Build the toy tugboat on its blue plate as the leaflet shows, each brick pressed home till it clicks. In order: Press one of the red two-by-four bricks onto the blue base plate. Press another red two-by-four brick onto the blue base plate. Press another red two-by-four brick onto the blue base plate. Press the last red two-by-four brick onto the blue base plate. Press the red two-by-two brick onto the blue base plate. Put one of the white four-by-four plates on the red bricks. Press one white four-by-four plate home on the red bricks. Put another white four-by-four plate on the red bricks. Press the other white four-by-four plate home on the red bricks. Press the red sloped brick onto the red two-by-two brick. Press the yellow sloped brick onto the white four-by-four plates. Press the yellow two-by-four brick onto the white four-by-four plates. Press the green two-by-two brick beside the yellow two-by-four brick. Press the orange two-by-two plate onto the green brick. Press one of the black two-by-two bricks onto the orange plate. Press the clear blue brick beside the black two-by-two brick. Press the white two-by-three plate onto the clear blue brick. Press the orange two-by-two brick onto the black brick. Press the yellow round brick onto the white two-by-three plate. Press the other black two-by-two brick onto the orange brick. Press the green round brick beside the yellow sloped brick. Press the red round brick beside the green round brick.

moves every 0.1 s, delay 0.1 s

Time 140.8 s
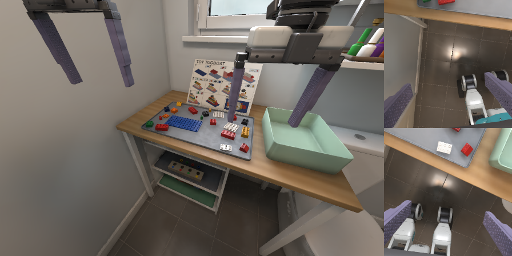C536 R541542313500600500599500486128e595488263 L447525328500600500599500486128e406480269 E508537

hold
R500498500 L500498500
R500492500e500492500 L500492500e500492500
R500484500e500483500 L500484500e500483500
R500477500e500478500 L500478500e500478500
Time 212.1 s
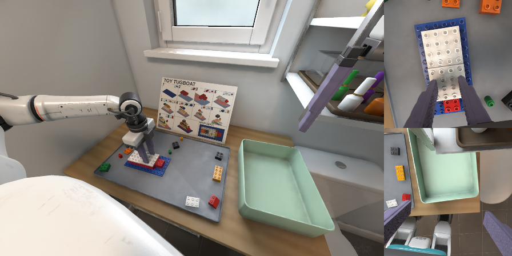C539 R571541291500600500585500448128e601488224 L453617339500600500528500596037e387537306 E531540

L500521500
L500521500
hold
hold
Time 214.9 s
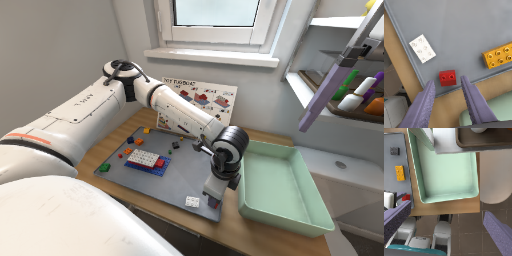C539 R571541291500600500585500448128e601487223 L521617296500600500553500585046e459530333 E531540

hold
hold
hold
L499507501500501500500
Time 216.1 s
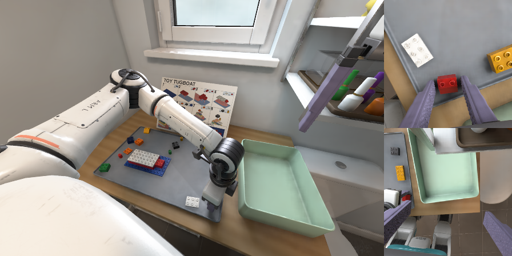C539 R571541291500600500585500448128e601487223 L521625296500600500554500584046e459535333 E531540

L500500500500500500473
hold
hold
hold
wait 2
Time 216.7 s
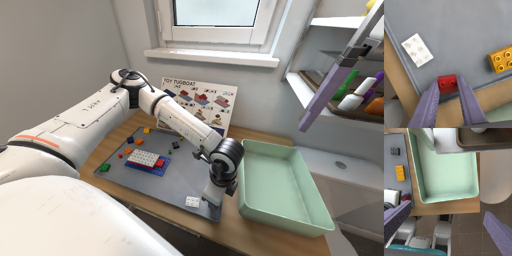C539 R571541291500600500585500448128e601487223 L521625296500600500554500584030e459535333 E531540

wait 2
L497491502
L492482506
L478478515500497500500
L464480526500494500500e450486501
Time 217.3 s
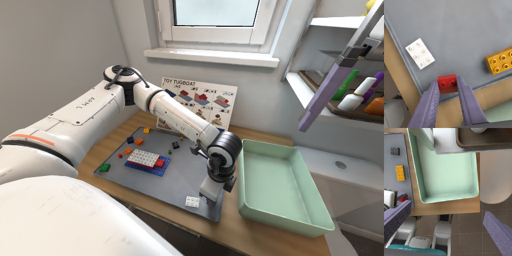C539 R571541291500600500585500448128e601487223 L518620298500600500554500584030e457533333 E531540

L455485532499493500500e437489497
L451492534500493501500
L450495534500493501500
L450496535500492501500
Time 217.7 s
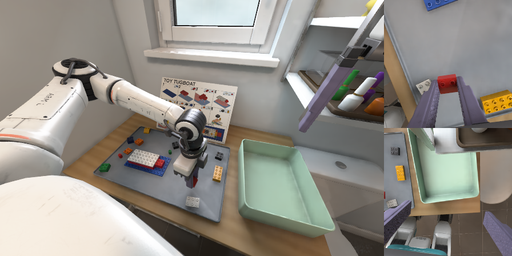C539 R571541291500600500585500448128e601487223 L496614314501600500543500590030e424529330 E531540

L450496534500492501500
L451496534501492501500
L454498533501493501500
L458501530500494501500
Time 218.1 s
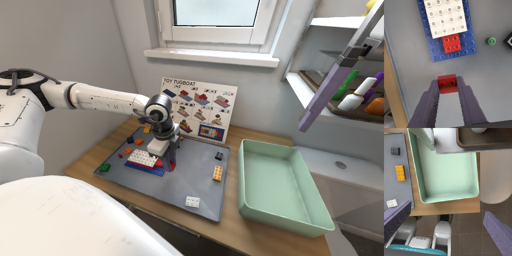C539 R571541291500600500585500448128e601487223 L474613328501600500533500595030e400533318 E531540

L470504521500495501500
L483506512
L493505505
L498502502
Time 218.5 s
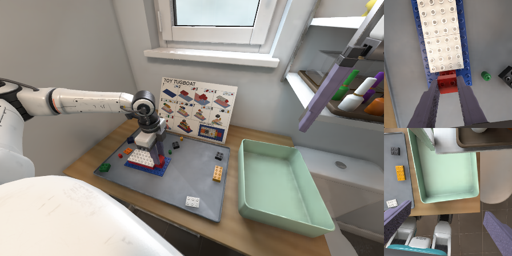C539 R571541291500600500585500448128e601487223 L465615335500600499528500596030e394535313 E531540

hold
hold
L500504500
L499507501
L499507501
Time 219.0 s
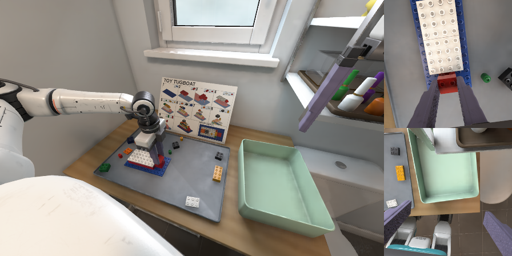C539 R571541291500600500585500448128e601487223 L465616335500600500528500596030e394536313 E531540

L500505500e502498501
L500504499e502498501
L500503500e500499500
hold
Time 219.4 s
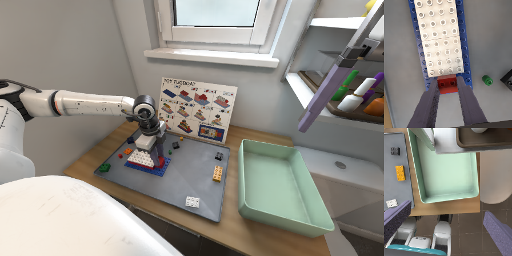C539 R571541291500600500585500448128e601487223 L465618335500600500528500596030e395535314 E531540

hold
L500505500
L500507500
L500507500
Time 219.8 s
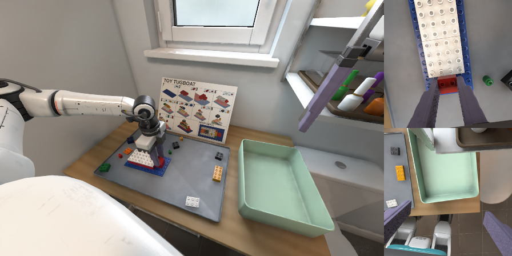C539 R571541291500600500585500448128e601488224 L465618335500600500528500596030e395535314 E531540

hold
hold
L500502500
L500501500500500500510
L500500500500500500509
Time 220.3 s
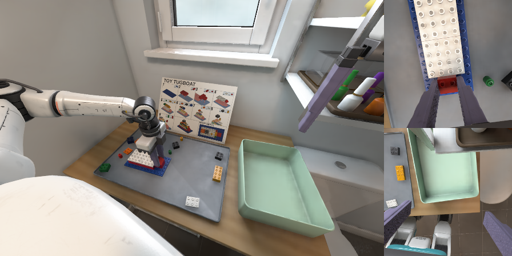C539 R571541291500600500585500448128e601488223 L465619335500600500528500596030e395535314 E531540

hold
hold
hold
hold
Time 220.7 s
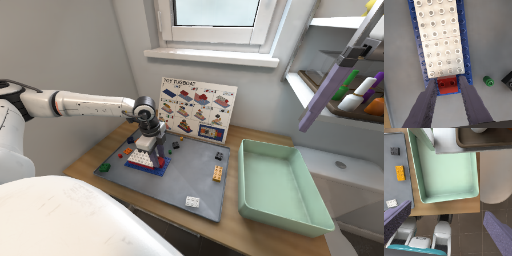C539 R571541291500600500585500448128e601487223 L465619335500600500528500596039e395535314 E531540

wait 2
L500490500
L498480503500502500500
L490478518500513500500
L481483535500524500497
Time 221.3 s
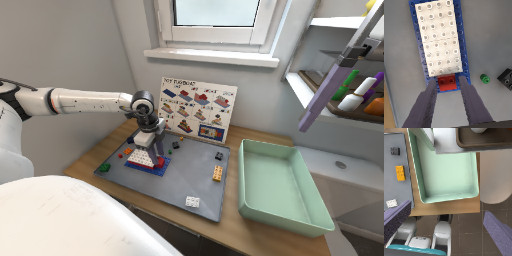C539 R571541291500600500585500448128e601487223 L463612338500600500536500593039e393535313 E531540

L475492547500532500500
L472501553500536500500
L471505556501538500500
L471505556501538501500e512495510
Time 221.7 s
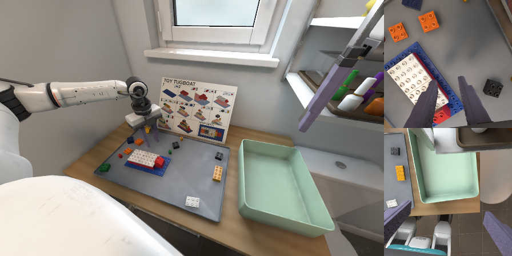C539 R571541291500600500585500448128e601487223 L453611357501600499573500569036e393535312 E531540

L470505556501538501500
L471505556501538500500
L472506553501536500500
L475506547502532501500
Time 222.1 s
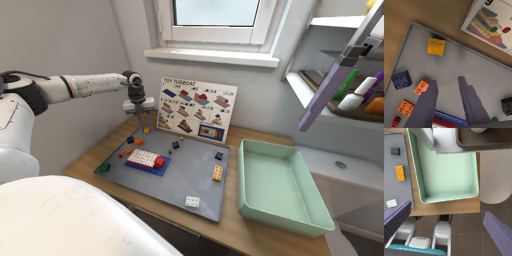C539 R571541291500600500585500448128e601487223 L440613381501600498598499519036e400533318 E531540

L483509533502523501500
L491512518501514501500
L496509508
hold
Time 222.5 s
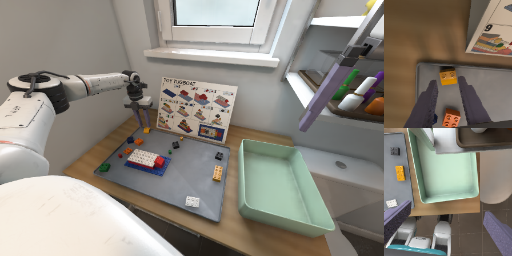C539 R571541291500600500585500448128e601487223 L434617393500600499599500489036e409535324 E531540

L500500500501500500500
hold
hold
L502507499
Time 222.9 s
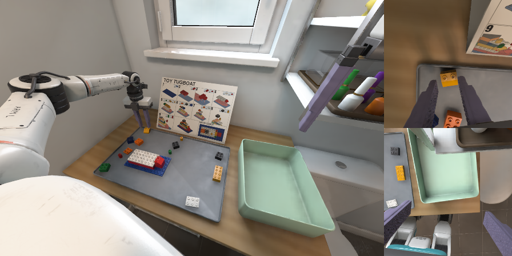C539 R571541291500600500585500448128e601487223 L434617393500600500599500489036e409535324 E531540

L502513499500499500500
L502516499
L501516499500499500500
L500512500
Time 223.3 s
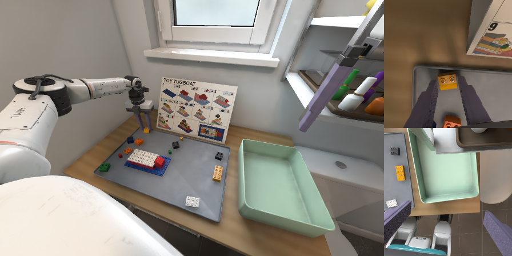C539 R571541291500600500585500448128e601487223 L434622393500600500599500490036e409537324 E531540

L499508500
hold
hold
L500500500500500500482
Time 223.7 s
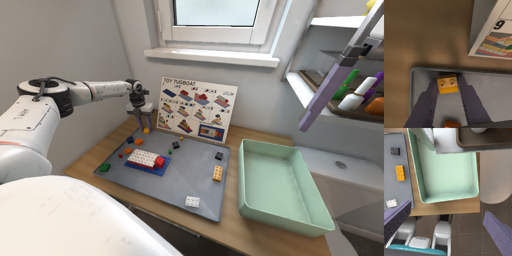C539 R571541291500600500585500448128e601487223 L434625393500600500600500490036e410538324 E531540

hold
L500500500
hold
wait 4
L502492496
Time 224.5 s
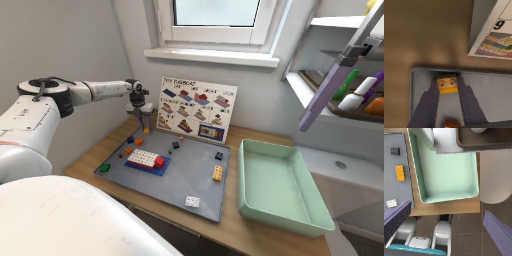C539 R571541291500600500585500448128e601487223 L434625393500600500600500490030e410538324 E531540

L505484489500497500500
L510480475500485500500
L515482462500472500500
L518485455500466500500e475492481
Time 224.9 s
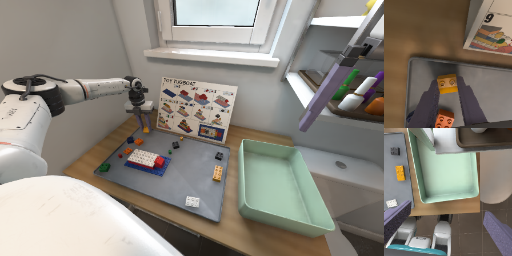C539 R571541291500600500585500448128e601487223 L437619387500600500600500500030e404536321 E531540

L520489452499464500500
L521491451498463499500
L520492450498463499500
L520491450499464499500
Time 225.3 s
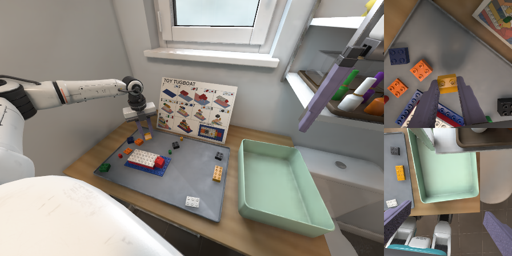C539 R571541291500600500585500448128e601487223 L446614365500600501582500557030e392535311 E531540

L520492451499464500500
L519494454499466500500
L517497459499470500500
L512502470499478499500
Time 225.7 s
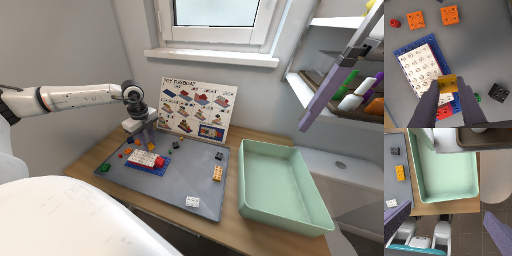C539 R571541291500600500585500448128e601487223 L454610346500600501549499587030e389536308 E531540

L508505482499487499500
L504504492499494500500
hold
hold
